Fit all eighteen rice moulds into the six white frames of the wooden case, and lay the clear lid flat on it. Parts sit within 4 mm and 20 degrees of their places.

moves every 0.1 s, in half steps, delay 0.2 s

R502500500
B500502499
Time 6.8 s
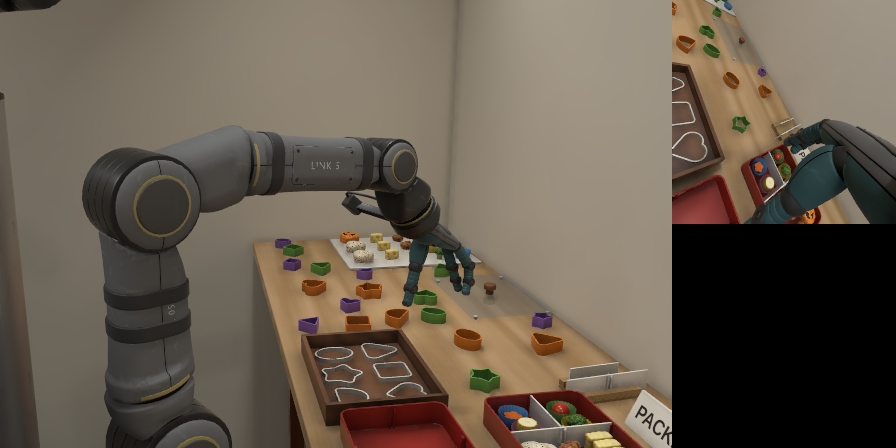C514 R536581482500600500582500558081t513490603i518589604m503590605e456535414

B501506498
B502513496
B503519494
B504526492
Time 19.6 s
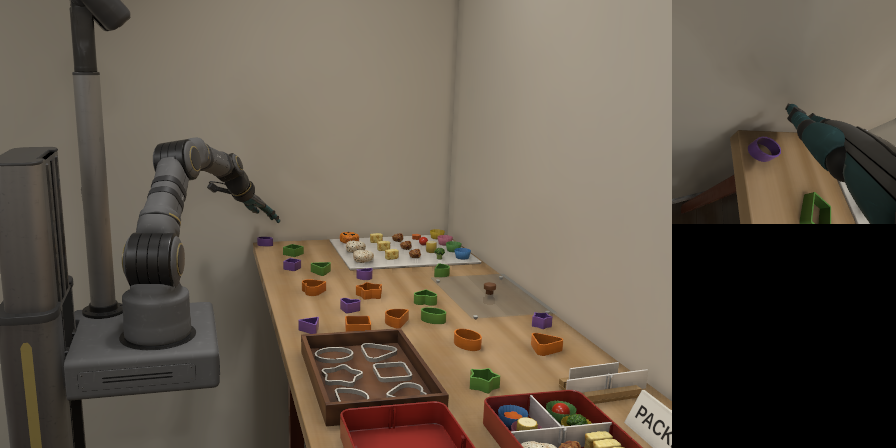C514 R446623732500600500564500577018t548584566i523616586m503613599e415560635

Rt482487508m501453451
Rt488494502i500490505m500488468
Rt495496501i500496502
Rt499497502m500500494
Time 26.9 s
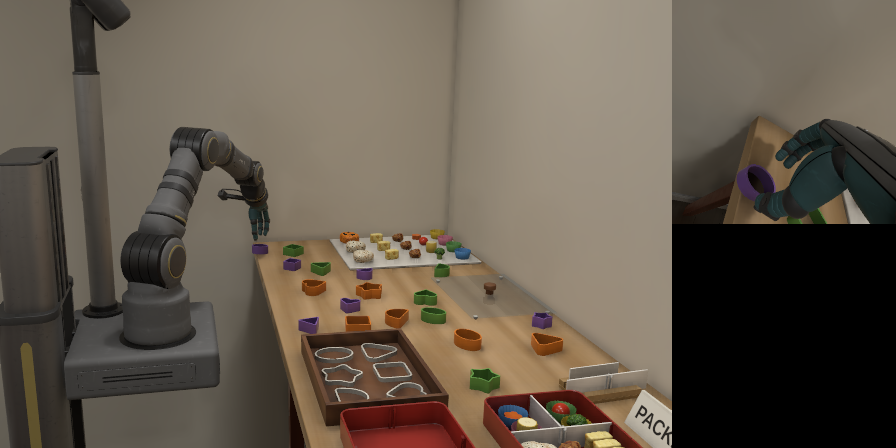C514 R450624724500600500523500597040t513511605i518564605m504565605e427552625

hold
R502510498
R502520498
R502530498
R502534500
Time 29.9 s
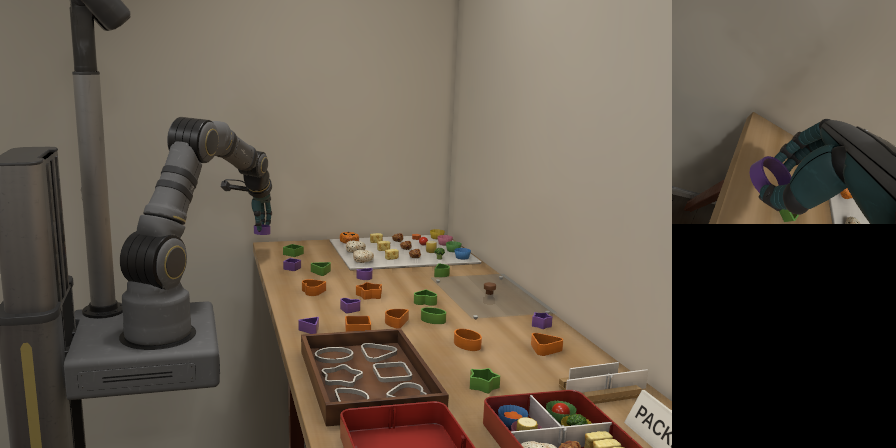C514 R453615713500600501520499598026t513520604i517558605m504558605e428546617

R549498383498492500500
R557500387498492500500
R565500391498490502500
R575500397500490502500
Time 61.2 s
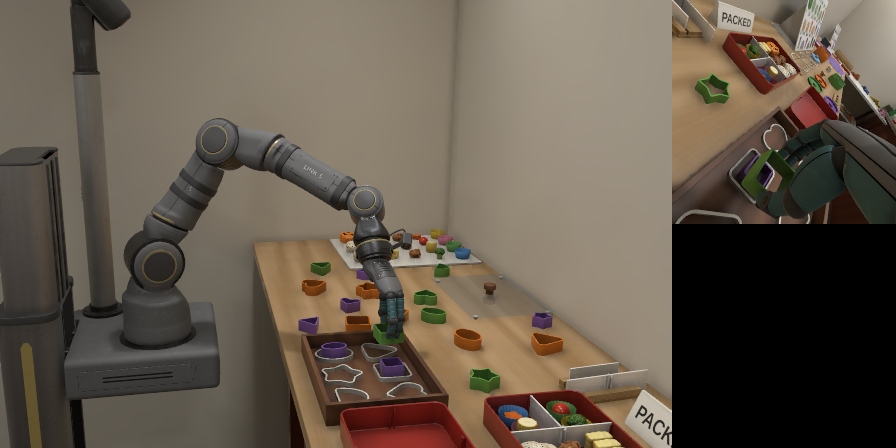C514 R525617535500600500523500403039t513514604i517565605m503565605e448545592

R502518492
hold
hold
hold
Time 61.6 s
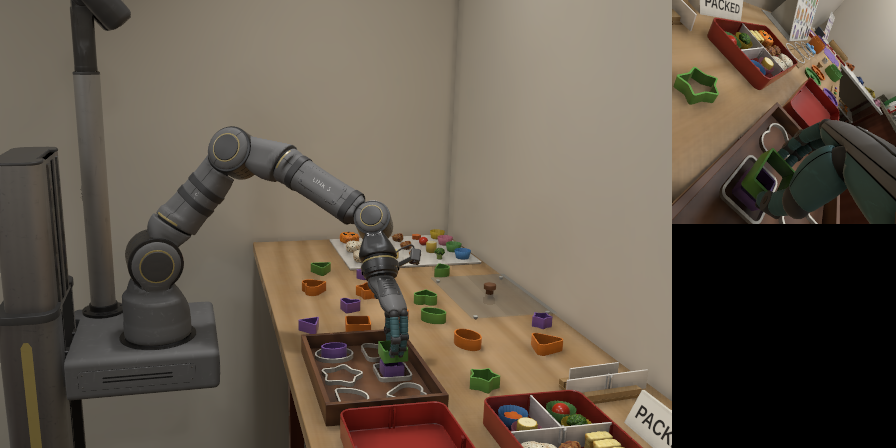C514 R527622530501600501518500402039t513514604i517565605m503565605e454549591

hold
hold
R500500500
R500500502
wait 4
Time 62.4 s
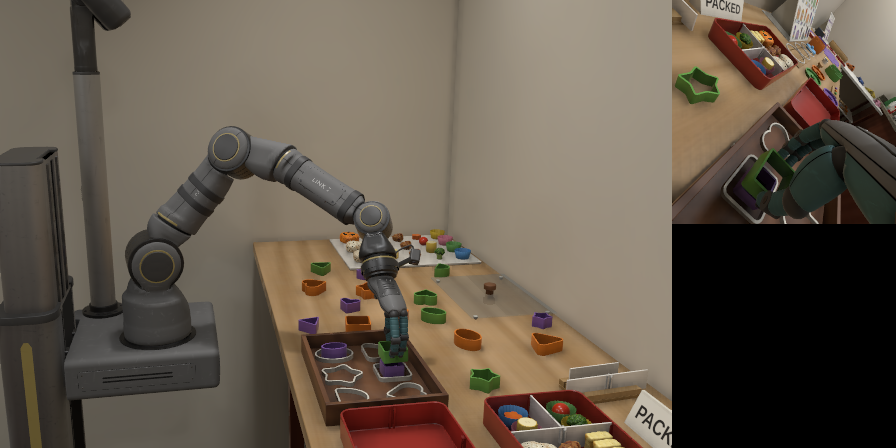C514 R526622531501600500518500402039t513514604i517565605m503565605e453549591

R500504500498500504500
R498508500
R500510500500498504500
R500510500
R500510500500500502500
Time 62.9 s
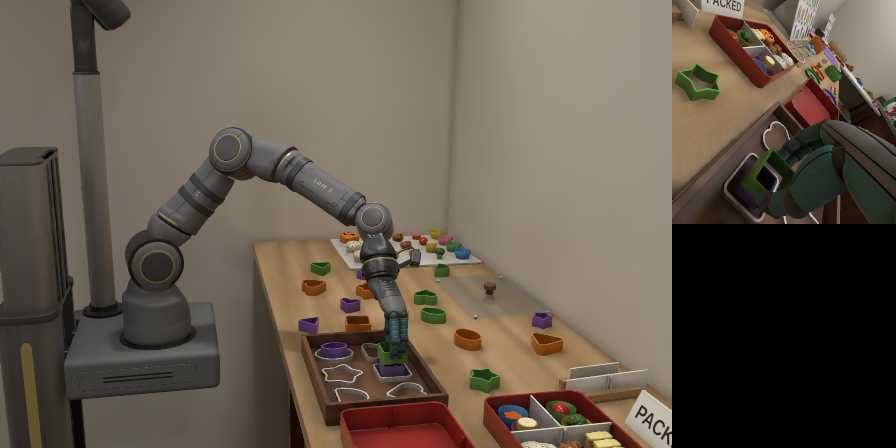C514 R526623531499600500518500402039t513514604i517565605m503565605e454550592

R500512500
R500512500
R502514498
R502514498
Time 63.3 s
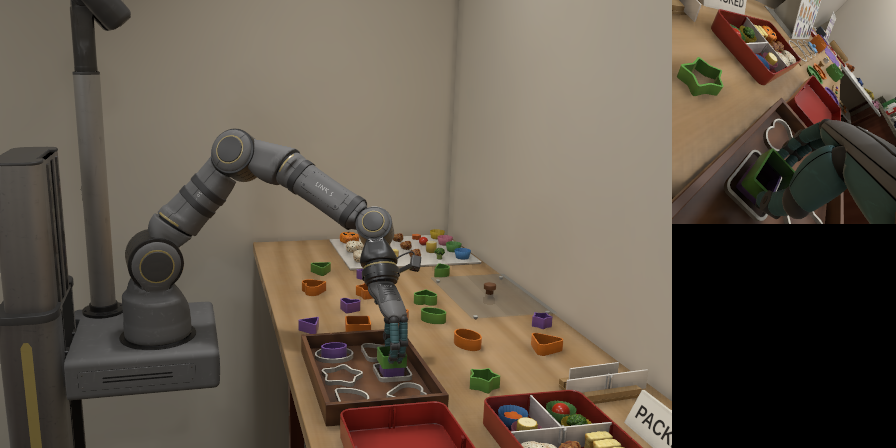C514 R526625531498600500518500402039t513514604i517565605m503565605e455550592

R502512498
R500512500
R500512500
R500512500
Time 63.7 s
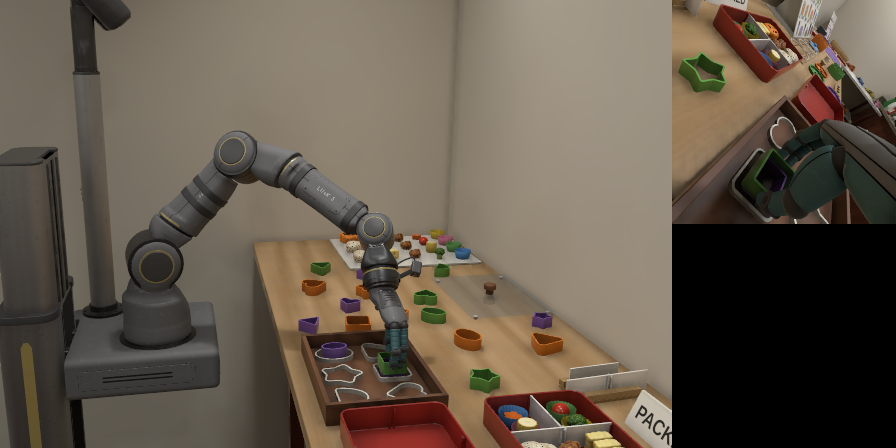C514 R526627531498600500518500402039t513514604i517565605m503565605e456551592

R500510500
R500506500
hold
hold
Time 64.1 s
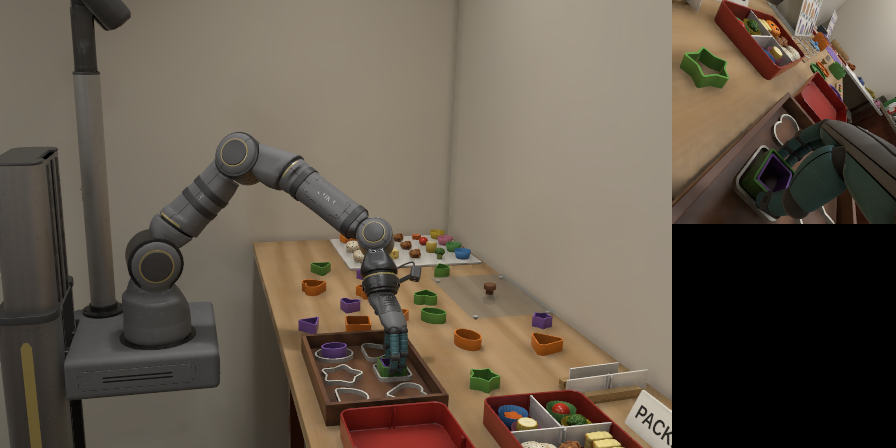C514 R526629531498600500518500402039t513514604i517565605m503565605e457552592

Rt500505500i501497500m500498500
Rt500502500i500499500m500499500
Rt500499500i500501500m500501500
Rt500499500i499501500
Rt500498500i500502500m500502500
Rt500498500i500503500m500503500
Rt500497500i500503500m500503500
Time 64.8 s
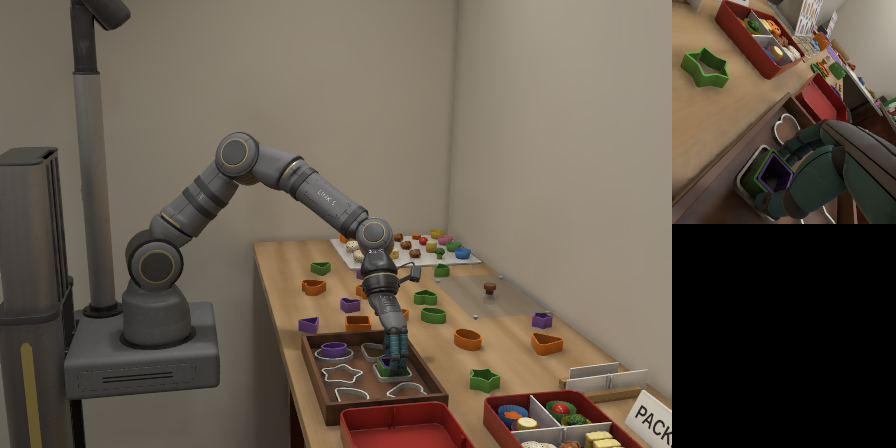C514 R526629531498600500518500402042t513512605i517566605m503567605e457552592

hold
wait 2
R500498500
R500488500
R500474500
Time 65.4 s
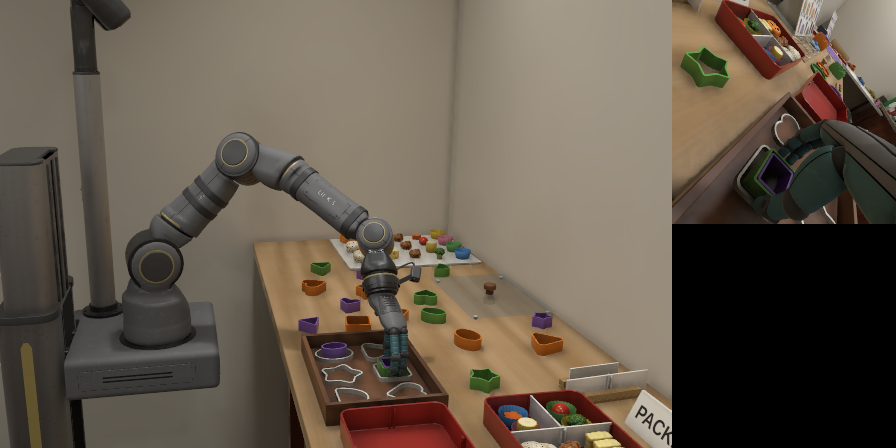C514 R526629531498600500518500402048t512509605i517569605m503569605e457552592

R498456508
R496442522500498498500
R487444554500494498500
R481454584500490500500
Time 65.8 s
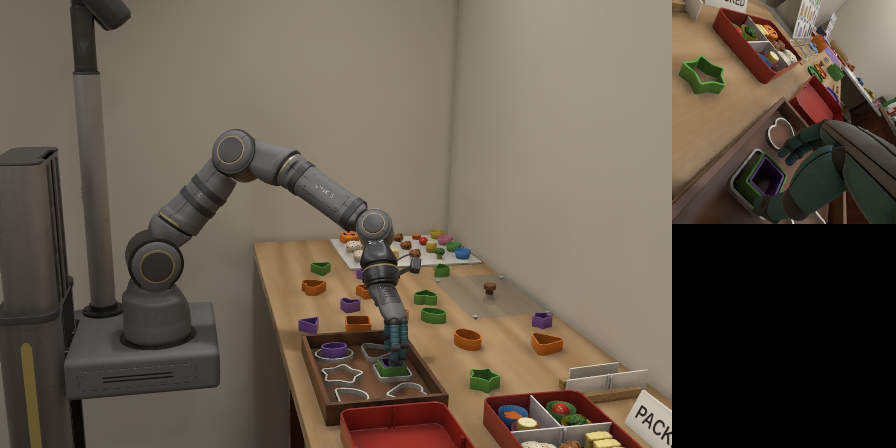C514 R526623532498600500519500402048t512509605i517569605m503569605e454549592

R477474608500488500500
R475488614500488500500
R475498616500486500500
R475500614502486500500
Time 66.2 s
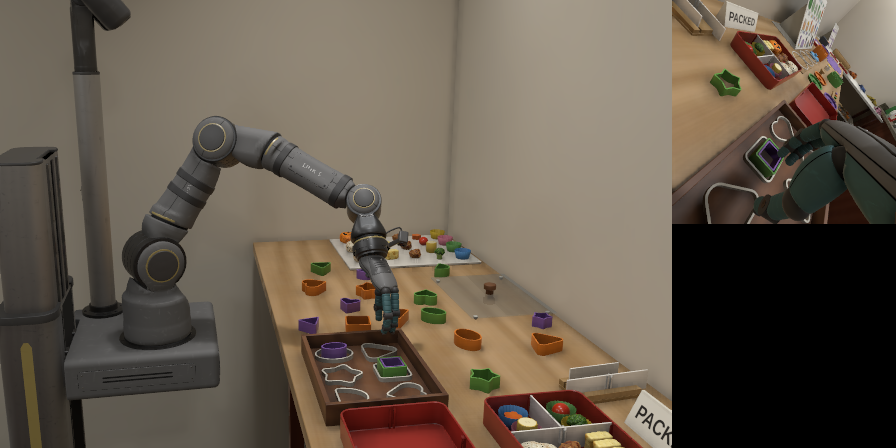C514 R522616550499600499526499403048t512509605i517569605m503569605e443543597

R475500614502486500500
R475500614502488500500
R475500616500488502500
R475500616500486502500
